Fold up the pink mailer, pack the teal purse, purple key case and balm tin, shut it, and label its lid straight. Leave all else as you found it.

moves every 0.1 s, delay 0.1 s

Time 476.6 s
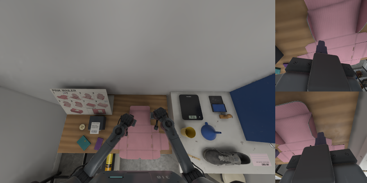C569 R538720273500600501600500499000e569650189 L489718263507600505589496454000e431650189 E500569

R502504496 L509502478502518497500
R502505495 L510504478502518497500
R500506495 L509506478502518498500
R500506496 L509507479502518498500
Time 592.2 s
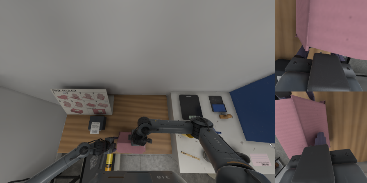C569 R491707234479598494504507600000e580637249 L459722224530595500494502400070e378623185 E500569

R500516498499500497500 L498497498501500501460
R500514497499500497500 L495491494501500501460
R500509499499500498500 L491483486502499502500
L489478477503499502500
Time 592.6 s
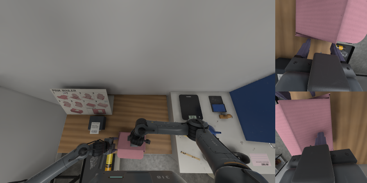C569 R491713233484598492504509600000e577638248 L458719223529596502494504400068e375618183 E500569

L491483466503500502460
L495491459503500502460
L503496457504499503467
L512498461504499503500
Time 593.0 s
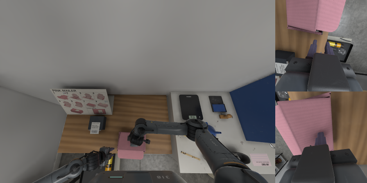C569 R491713233484598491504509599000e577638248 L454713207526596506495508400024e371608175 E500569

L524500469504499503500
L535502480504499503500
L544503488503500503500
L547504495503500503500
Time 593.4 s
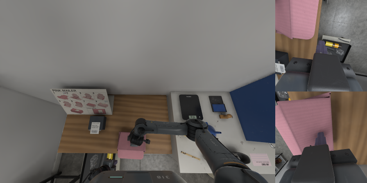C569 R491713233484598492504509600000e577638249 L466713195522597512495513401000e386615160 E500569

L546505504503500502500
L541505510502500502500
L525503508
hold
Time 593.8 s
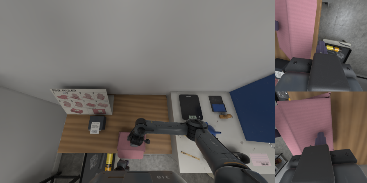C569 R491713233484598492504509600000e577638248 L485715196519597515495516401000e404626155 E500569

L499500500
hold
hold
R500501500 L499504505
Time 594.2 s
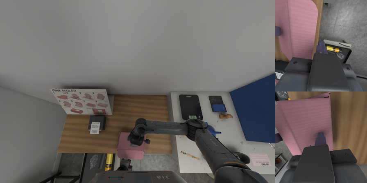C569 R492713233484598492504509600000e577638248 L486715196518597515495516401000e405626155 E500569

R500501499500502500500 L499510514501501500500
L499512520501502500500
L501511521
L501507523
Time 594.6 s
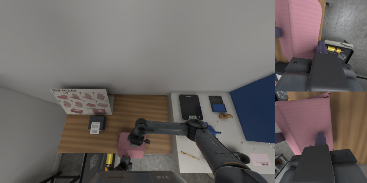C569 R492713233484598492506509599000e577638248 L486719202519597515493517402000e405629158 E500569

L502503523
R500504496 L501499520
L501498518
R500507494 L501498515
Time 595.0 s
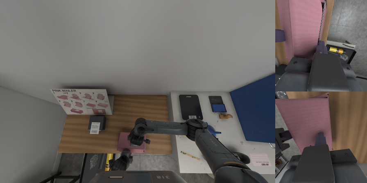C569 R492712234484599493506508599000e577638248 L486721210519597515493516402000e406632161 E500569

R500506495
R500508494
R500511493
R500513492
